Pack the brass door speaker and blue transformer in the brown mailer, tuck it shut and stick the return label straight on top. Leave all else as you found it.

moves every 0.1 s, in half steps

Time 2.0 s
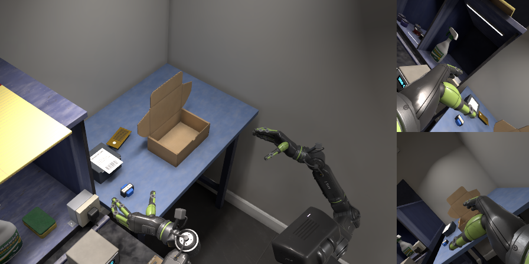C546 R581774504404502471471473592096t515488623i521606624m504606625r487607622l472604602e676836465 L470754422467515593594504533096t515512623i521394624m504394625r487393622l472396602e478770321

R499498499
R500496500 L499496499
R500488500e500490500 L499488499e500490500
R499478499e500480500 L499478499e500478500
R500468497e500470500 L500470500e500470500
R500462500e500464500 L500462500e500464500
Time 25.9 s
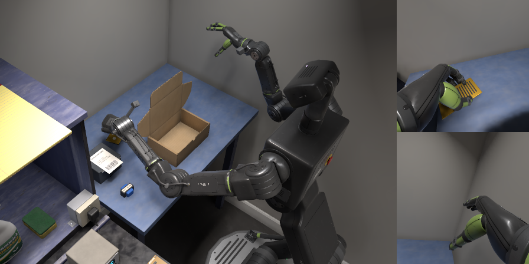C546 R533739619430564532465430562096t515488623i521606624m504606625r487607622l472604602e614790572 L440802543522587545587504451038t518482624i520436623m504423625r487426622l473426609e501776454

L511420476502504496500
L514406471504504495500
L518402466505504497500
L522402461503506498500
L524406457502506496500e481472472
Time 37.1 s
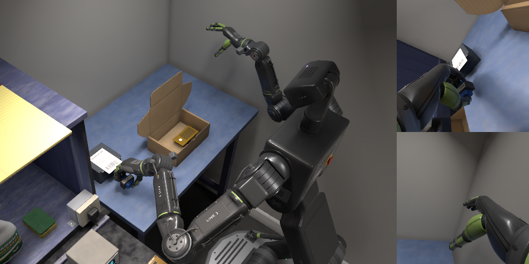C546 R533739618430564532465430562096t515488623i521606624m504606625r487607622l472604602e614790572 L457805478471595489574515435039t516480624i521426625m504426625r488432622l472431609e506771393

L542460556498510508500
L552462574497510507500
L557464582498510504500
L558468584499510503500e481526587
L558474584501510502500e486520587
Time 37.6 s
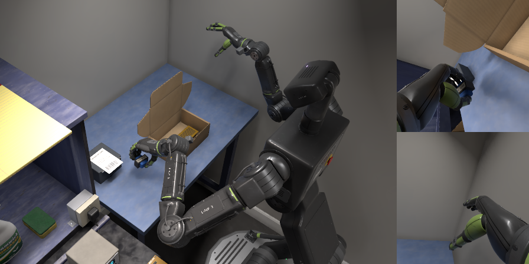C546 R533739619430564532465430562096t515488623i521606624m504606625r487607622l472604602e613790572 L470796497465593491567518428039t516480624i521426625m504426625r488432622l472431609e502778411

L558476584503512501500t500475493i500515497m501509498e490518586
L558478584504514499500
L558482584505514497500
L558488584506512494500
L557500582504508492500
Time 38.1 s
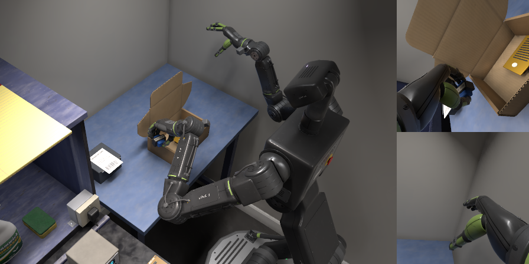C546 R533739619430564532465430562096t515488623i521606624m504606625r487607622l472604602e614790572 L485792521467594498558519421039t515480624i521426625m504425626r488432622l472431609e502783435

L557518575500504493500
L544542552493498490500
L527562526491492489500
L511572509493494493500e518520505
L503570501e514520488
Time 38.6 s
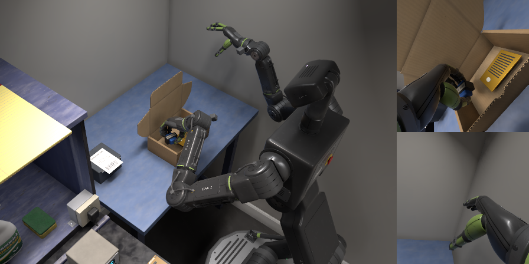C546 R533739619430564532465430562096t515488623i521606624m504606625r487607622l472604602e614790572 L496806534475596492561510422039t515480624i521426625m504425626r488432622l472431609e508788448

L499558496e512518482
L502546496
L501532497
L502524499t502481496i499512498m500508498
L502512499t500494499i500504499m500503499
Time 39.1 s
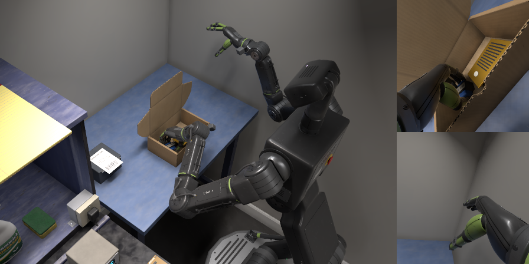C546 R533739619430564532465430562096t515488623i521606624m504606625r487607622l472604602e614790572 L495819534475596492561510422039t515480624i521426626m504425626r488432622l472431609e511792444

Lt500501500i500499500m500499500r500499500l500499500
L501500497t500503500i500497500m500496500r500496500l500496500
Lt500504500i500495500m500494500r500494500l500494500
Lt500510500i500490500m500491500r500487500l500484500
Lt500508500i500493500m500495500r500487500
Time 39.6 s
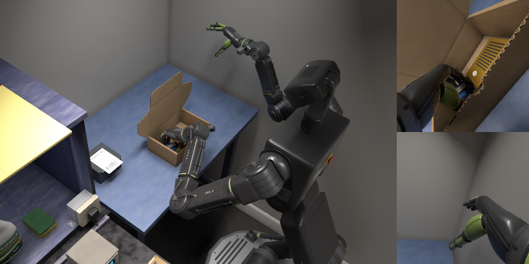C546 R533739619430564532465430562096t515488623i521606624m504606625r487607622l472604602e614790572 L495820534475596492561510422052t515486624i521420626m504419626r488425622l472422610e511792444

Lt500504500
Lr500497499
hold
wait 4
L499498496
hold
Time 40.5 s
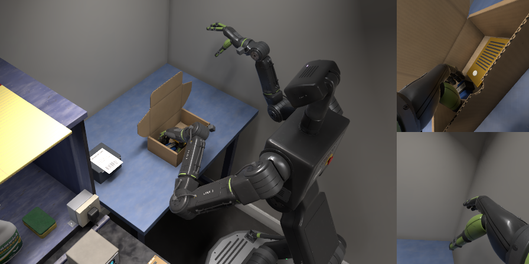C546 R533739619430564532465430562096t515488623i521606624m504606625r487607622l472604602e614790572 L495820533475596492561510422059t515490624i521416625m504416626r488416621l472414609e511792444

hold
hold
R496500491t500511501i500489501m500488500r500488500l500491504 L502490496506498501500
R489502483501500497500 L503482493512498499500
R481504472499498496500t500513501i500487500m500488500r500489500 L501470490521500498500
R473502463499498496500t500512500i500489500m500488500r500488500l501492503 L498458489528498498500
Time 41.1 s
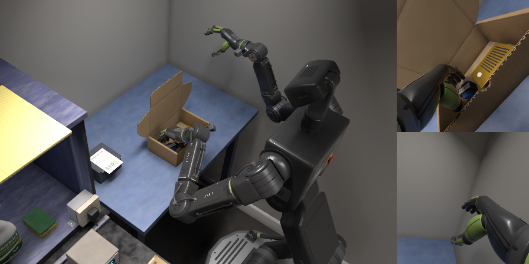C546 R530740615431565531463431562076t515501625i521591625m504593625r488593622l472595606e612790571 L495815533475597503562519424059t515490624i521416625m504416626r488416621l472414609e511793440

R466500453501498494500t500512500i500488500m500488500r500488500l501481503 L495448489531498496500
R463496445502496492500t500511500i500488500m500488500r500489500l500481502 L492444488534498494500
R460496440499496491500t500511500i500488500m500488500r500488500l500486500 L484442484535496491500e493494454
R459496438499496491500t500510500i500489500m500488500r500488500l500495500 L477442477534494489500t500494500i500506500m500506500r500506500l501505500
R457498440501496490500t500509500i500495500m500495500r500495500l500498500e465484494 L471442471532494486500t500488500i500512500m500512500r500512500l501511500
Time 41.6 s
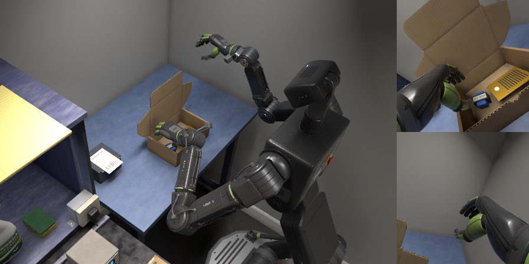C546 R519740599435570529456434561039t515519625i521572625m504573625r488573622l472574609e602789568 L491799530482593533567536435052t515487624i521420626m504420626r488420621l473417610e510792428

R457498440501496490500t500502500i500497500m500496500r500496500e476476507 L468444466531494484500t500488500i500512500m500512500r500511500l500511500
R460498440499496491500t500503500l500499500e478472510 L463442462529494483500t501496500i500502500m500501500r500505500l500506500
R460498440499494491500t500505499i500496499m500497499e476468511 L462438458528492481500t501488498i500505499m500503499r500502500l500503500
R458498441499494491500t500501500i500499500m500499500e471466507 L464428457527490479500t500499500i500502500r500501500
R458498441499496491500t500501500e473462511 L466424456526490478500t501491498i499508499m500506499
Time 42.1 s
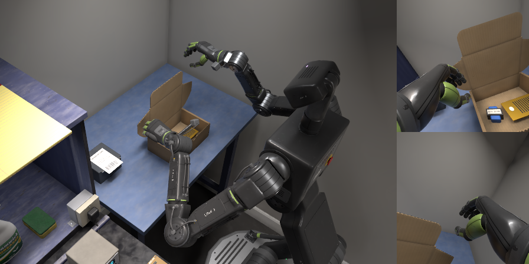C546 R507740583441576527447439559031t515524624i521570625m504570625r488571622l472573609e595781570 L481781520495582556579538452030t515474624i521430625m504429625r488429621l473427610e508788414

R460498440501496490500t500499500e476454514 L463424460523490477500t500503500i500499500m500499500
R460498440501494490500e476452514 L461430463521490474500i500499500m500500501
R458498441499494491500e471446510 L453444473520488472500t499505501
R459500443498496489500e466446503 L447462485518488473500
R462500446498496489500e461456488 L443484502516488473500
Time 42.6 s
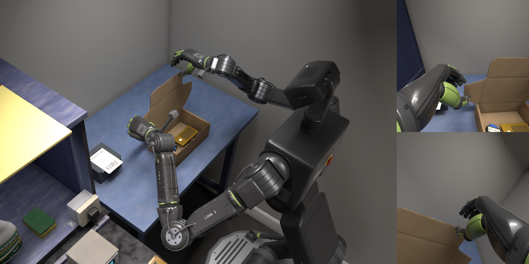C546 R495741566448582525439444557032t515523624i521570625m504570625r488571622l472573609e587767572 L468766513507570571591524467032t515477624i521430625m504430626r488429621l473427610e505782409

R463502448497494488500e459470475 L447504514514486471500
R471502460498494487500 L460514519514486474500
R479502473499496488500 L476516518512488478500
R492500488499496491500 L493510512509492484500
R502498499498498494500 L504502507505494489500
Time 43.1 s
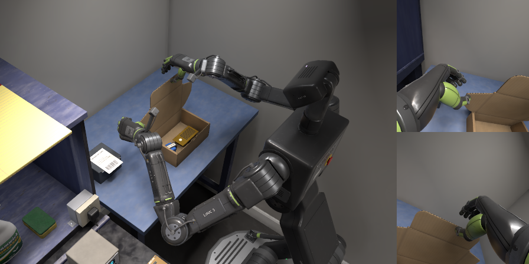C546 R489742558456587522431452555032t515523624i521570625m504570625r488571622l472573609e578761567 L460770517513559579597507478032t515477624i521430625m504430626r488429621l473427610e505785416

R504498502
L506498501
hold
R503498501
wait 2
L506498501
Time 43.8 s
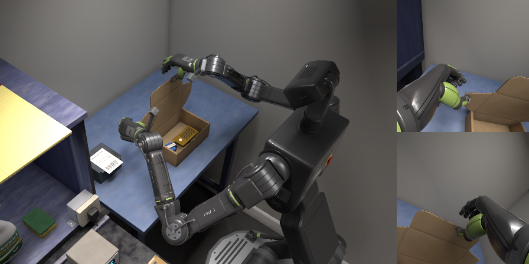C546 R489742558457588522431453555032t515523624i521570625m504570625r488571622l472573609e578760567 L460770518513559580598506479032t515477624i521430625m504430626r488429621l473427610e506786416

hold
L506496501
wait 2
L503498501
R504506499t500510500i500495500m500495500r500494500l500495500
R506518501
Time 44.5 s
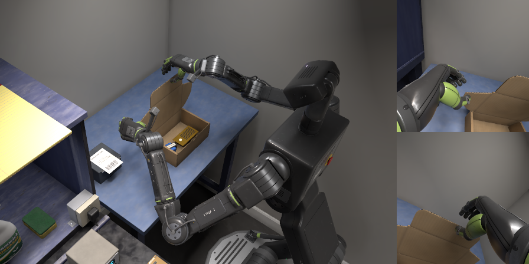C546 R489744558457588522431453555025t515528624i521568626m504567626r488568622l472570609e578761567 L460770518513559580598506479032t515477624i521430625m504430626r488429621l473427610e506786416

R506528501t500504500i500495500m500495500r500494500l500495500
R507534500t500503500i500494500m500495500r500494500l500495500
R506534498t500500499i500499500m500499500l500495500
R504530499t501507498i500497499m500499499
R504520499t500502499i500498499m500499499
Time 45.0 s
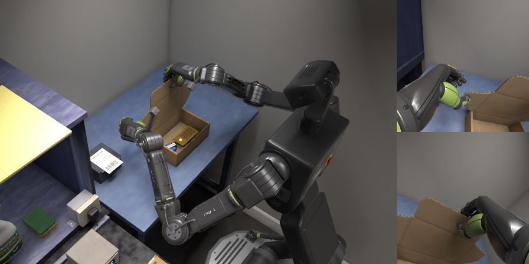C546 R489753558457588521431453555013t516535623i521562625m504563625r488561622l472563609e581767567 L460770518513559580598506479032t515477624i521430625m504430626r488429621l473427610e506786416

Rt500507499i500494499m500497499
R504500499t501511497i500492498m500495499
Rt500499502i500498501m500497501r500495500l500495500
Rt499493502i500499501m500497501l501500500
Ri500504501m500497501r500494500l501500500
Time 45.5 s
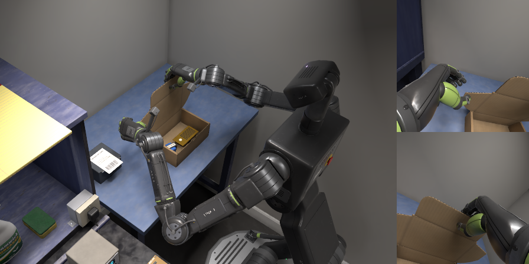C546 R490753558457588521431453555009t515534624i521557625m504558625r488556622l473562609e582768567 L460770518513559580598506479032t515477624i521430625m504430626r488429621l473427610e506786416

Rt500496500m500495500r500494500
Rm500495500
Rm500495500
Rt500505499i500498499m500500499r500500499
Rt501512497i500494498m500500498
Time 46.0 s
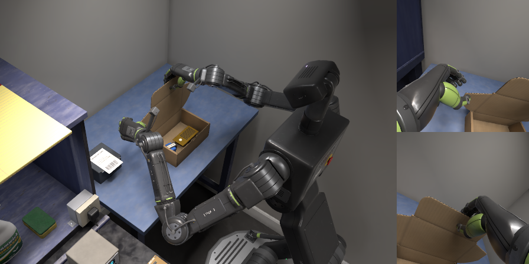C546 R490754558457588521431453555008t515533624i521559625m504553625r487552622l473563609e582768567 L460770518513559580598506479032t515477624i521430625m504430626r488429621l473427610e506786416

Rt502518495i500492498m500498498l500499500
Rt502516495r501497499
Rt501513496i499496499r501495498
R511498495504500507500i499496499m500494498l500499500
R518500491510500515500
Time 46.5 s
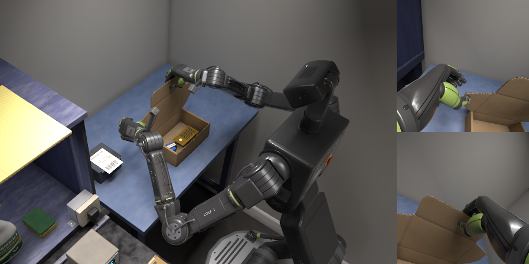C546 R490754557454586523432449553000t515538623i520554624m504553625r487554622l472562609e583769567 L460770518513559580598506479032t515477624i521430625m504430626r488429621l473427610e506786416

R524502486517500522500t502513495i500495498
R528506484521500527500l500499500
R528508484519500528500e537536509
R528510484519502528500e536532507
R524512486520502530500l500498499
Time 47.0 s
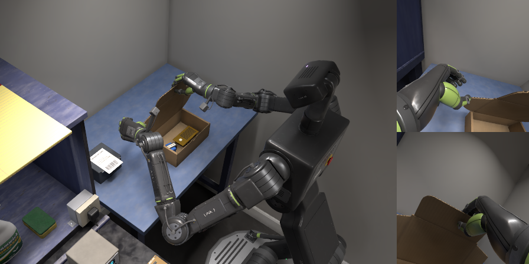C546 R496755553434566537449425542000t515538623i521554624m503553625r487554622l472562610e592778570 L461770518513559580598506479032t515477624i521430625m504430626r488429621l473427610e506786416

R523512487522502529500
R521514488521502527500
R521516488519500528500
R518522491522500529500e536528500
R516526492522500529500
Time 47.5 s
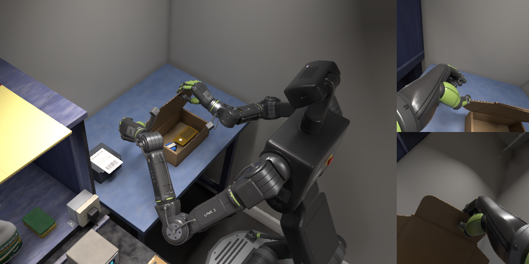C546 R501757550420537547471407524000t515539623i521554624m503553625r487554622l472562609e602787570 L461770518513559580598506479032t515477624i521430625m504430626r488429621l473427610e506786416

R511534495521500527500
R504544499522500526500t500512496m501494497l500499500
R498552504524500525500
R494554506523500523500t500509497i500493497m501491495r501494497
R493546504518498519500
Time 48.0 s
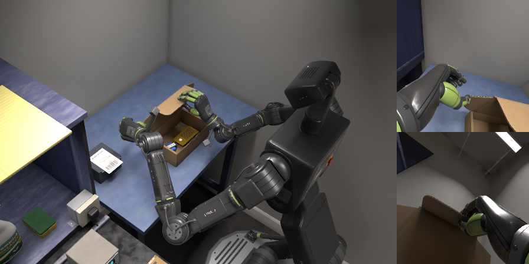C546 R502766550414506551495400503000t515540623i521554624m503554625r488554622l472561609e609793568 L461770518513559580598506479032t515477624i521430625m504430626r488429621l473427610e506786417

R495534503513498513500t500506498i500495499m501493497r500496498
R497520502507500507500t500503499i500499500m501498500r500499500
Rt500500499i500502500m500502500r500502501l500501500
Rt500498499i500504500m500504500r500505501l500504500
Ri500504500r500504500l500502500
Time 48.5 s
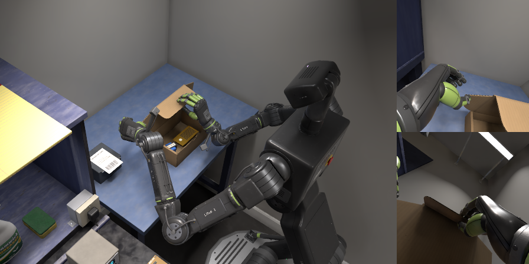C546 R501769550414499551500400498005t515538622i521558624m504558626r487558623l473564609e609793567 L461770518513559580598506479032t515477624i521430625m504430626r488429621l473427610e506786417

Rt500499500m500501500
R501498502496500498500t500494501i500506500m500508499r500510500l500504500
R499488503492502491500t500488502i499513501m500512499r500516500l500509500e498494504
R499476503486502483500t500488502i499514501m500513499r500514499e497492507
R506464501481502479500t500492501i499510500m501509499r501505499e497494507
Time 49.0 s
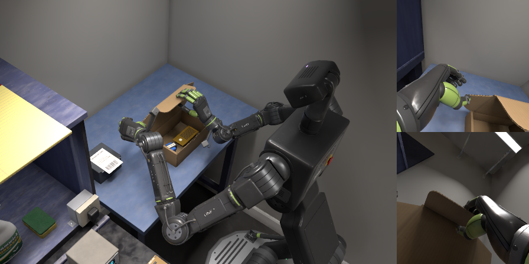C546 R501766550415511551491401506032t515526624i520573625m504573625r487574622l472573609e609792568 L460770518513559580598506479032t515477624i521430625m504430626r488429621l473427610e506786416

R514456496477500477500i500502500m500502500r500498499l500501500
R528448484481500479500t500498500i501496500m500497500r500497500
R539446476483502482500
R542460487480504484500
R537474504474504486500e489496498
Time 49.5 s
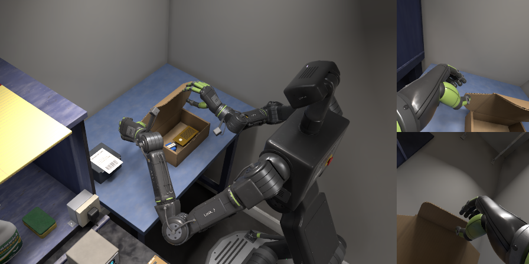C546 R509756546420536547473407525032t515524624i521571625m504571625r487571622l473573609e607792567 L461770518513559580598506479032t515477624i521430625m504430626r488429621l473427610e506786416

R529480522471506488500e490492499
R524478532469506489500e488492501
R521478539466506489500e488490503
R519478543466504489500e490488507
R519480547466502492500e496486512
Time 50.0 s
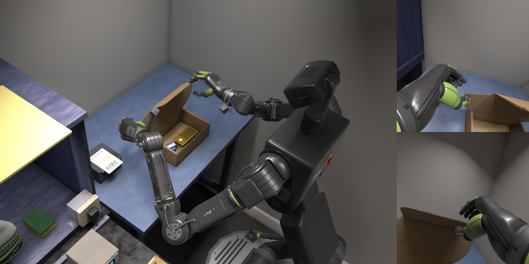C546 R515751556427558535465423553032t515524624i521571625m504571625r487571622l473573609e604789568 L460770518513559580598506479032t515477624i521430625m504430626r488429621l473427610e506786416

R520486552466502492500e503488515
R518492553467500493500
R517500554467498493500
R515514555465498494500
R511522555466496496500
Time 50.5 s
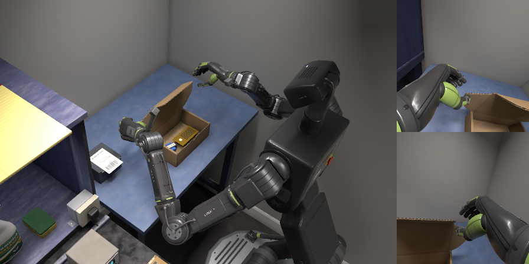C546 R518753570430571512460447575032t515524624i521571625m504571625r487571622l473573609e608788572 L460770518513559580598506479032t515477624i521430625m504430626r488429621l473427610e506786416

R504528560466496499500
R500532565467494501500
R497536567465494502500
R492536568466494503500
R492538563467492505500
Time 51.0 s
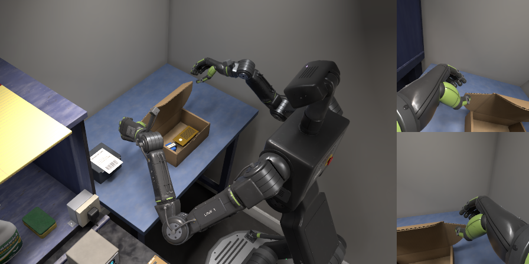C546 R517763587430570484455474585032t515524624i521571625m504571625r487571622l472573609e617790573 L461770518513559580598506479032t515477624i521430625m504430626r488429621l473427610e506786416

R496540558467492505500
R498532544470492506500
R501522526474492508500e514500503
R501512512482494505500
R501502502488496503500
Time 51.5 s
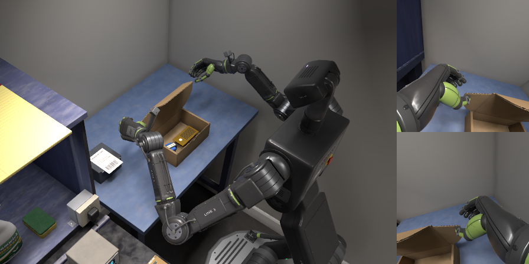C546 R516770594429560463449493586032t515524624i521571625m504571625r487571622l472573609e621791574 L461770518513559580598506479032t515477624i521430625m504430626r488429621l473427610e506786416

hold
hold
hold
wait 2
R501498497
hold
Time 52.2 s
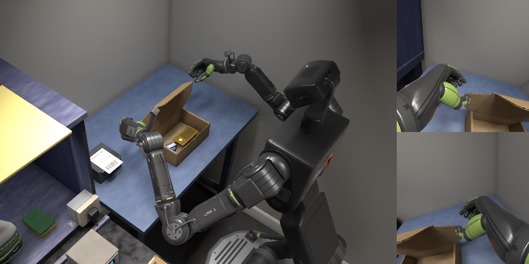C546 R515770594429559462449494586032t515524624i521571625m504571625r487571622l472573609e621791574 L461770518513559580598506479032t515477624i521430625m504430626r488429621l473427610e506786416

hold
hold
R498506489t500509500i500490500m500490500r500495500l500490500 L510504508t500489500i500510500m500506499r500510500l500510500
R492514481t501504499i500498499m500500501l500495500 L516512516
R490518478500502500500t500503500i500496500m500497500r500496500l500497500 L518518519t500496500i500505500m500505500r500505500l500505499
R489516476t500503500i500495500m500495500r500495500l500496500 L518518519t500497500i500502500m500504500r500503500l500503499
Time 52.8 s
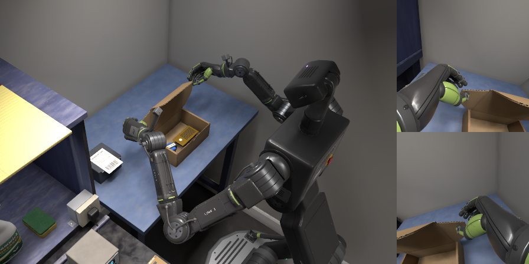C546 R513773590428559462450494586023t515529624i521566625m504567625r487566622l472567609e620793572 L463773521513559580598506479017t515469624i521438625m504436625r488437621l472435609e507788418

R489516476t500502501i500497501m500495500r500495500 L517516518t500501500m500499500
R492514481t500503500i500496500m500495500r500495500 L516514516500502500500t501495499i500503500m500500499
R497508488t500503499i500497499m500499499 L511506509t500499500i500501500m500503500
Rt501510497i499493498m500497499r500499500 Lt500495499i500503499m500502500
R502498499t501515495i499491497m500496498 Lt501490497i500506498m500503499
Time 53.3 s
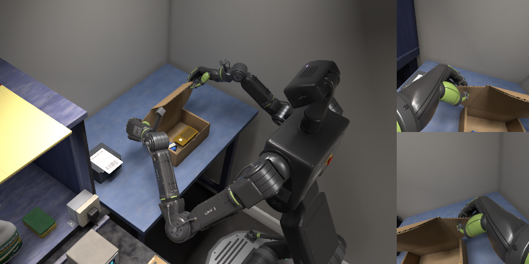C546 R511776587428559462450494586007t516537623i521557624m504560624r487561622l472563609e619796569 L466776524514559579598506479009t515464624i521442625m504439625r488439622l472437609e508790420

Rt501510497i500495498m500497499r500494500l500495500 L502498499t501489497m500502499r500505500l500505500
Rt501508497i500496499m500498499r500497499 Lt501489496i499506498m500503499r500503499
R504498499500502500500r501496498 L503498498502498499500t501490496
R507498496498512501500t501508497i500496499m500498500r501496498l500498500 L508498497502488499500i500505499m500502500r500503499l500502500
R511500491498522501500i500496499r500497499l500498500 L513500494502478499500t501491497
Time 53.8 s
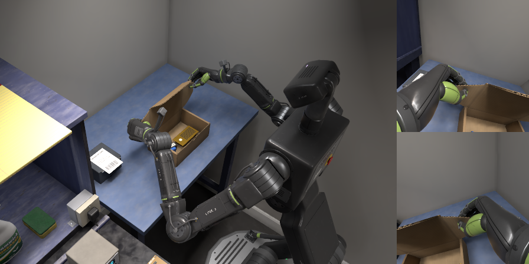C546 R512776586426558466455494589000t516541622i521554624m504558624r488560622l472557609e619796568 L466776524510558581599505484000t516459622i521445624m504441624r487439622l472443609e509791421

R513500487497528499500i500495499m500497500r500498499 L517502493501470497500i500505498m500502500
R513500484496534501500t500509497r500497499 L520502494501466497500t501490497i499506498m500503499l500501500
R513502484496536501500i499495498l500499500 L520502494501464497500r501505498
R514504481496536501500t501510497m501496499l500498500e479520461 L523504494502464496500t501489496l501501500
R513504477496536501500e481512472 L527504497502464496500l501501500e523522542
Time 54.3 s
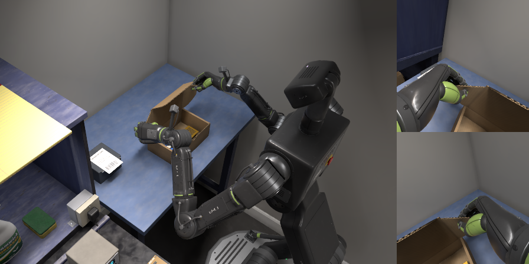C546 R515776583418557490485497599000t515540622i521553624m504557625r487561622l473555609e615803558 L470776522484557581599503517000t515460623i520447624m504442624r487438622l472444609e516798429

R512504471496536501500e482506481 L533504499503464493500r500505498e522520548
R512506463492536503500t501511496e482504483 L540506502504464492500
R512508456492534506500i500495498m500496498e479502480 L545508506506466494500
R507510450490530507500i500494498e478502478 L551510512509470492500t502489496
R505512446488526508500e478502478 L556514516511474491500r501503499
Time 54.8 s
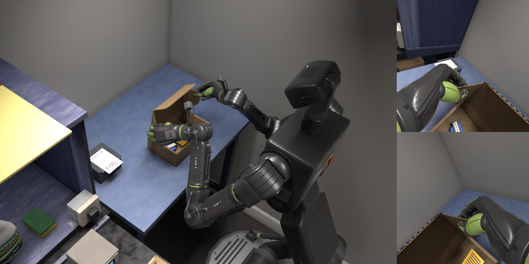C546 R518777573416553513518504598000t516541622i521555624m504557624r487558621l473554609e610804552 L481777522462553576588495547000t515458622i520445625m504442624r487441621l473445609e524804442

R502516446489518509500e484508472 L555518518510480493500i500507497m500503499
R502522448494510509500 L550522517511488498500
R511530459500504507500 L542530506508496504500
R521538467508500509500 L537538490505500511500t500490496m500501500
R528544477518496509500m500499500r500499500 L528544481504502521500
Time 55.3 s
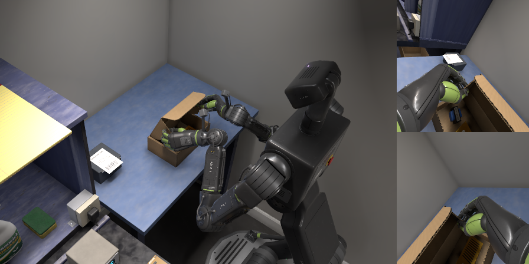C546 R522784563413544521526505596000t517541623i521556625m504555624r487557621l473554609e613808545 L492784521453544576584495554000t517459623i521444625m504444623r488442621l473445609e535810442

R528544484525494512500 L521544481504504528500
R521540488525494512500i499490497 L515540483503506527500
R516532492520494508500 L509532489503506522500e502498441
R508518494512494504500 L504518495
R501508497 L501508497
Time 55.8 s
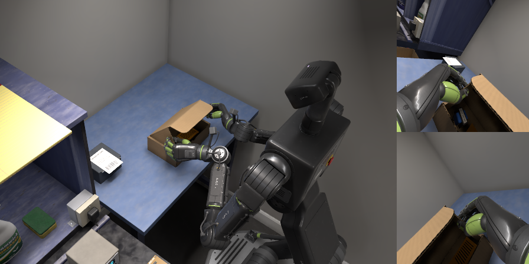C546 R526791562408531525523490597000t517540623i521555625m504555624r487556621l473554609e630811546 L495791518448532579585509552000t517460623i521445624m504445624r488442621l473445609e538811426

Rm500498499r500499500l500499500 L500504500498502501500
Lt499488496m500501500l500501500
hold
Rt499509497i500493497m500499500
Rt500503499i500497499 Lt499487495
Rt500499500i500501500m500501500r500502500l500502500
Rt500497500i500503500m500504500r500504500l500504500
Rt500495500i500505500m500506500r500506500l500506500
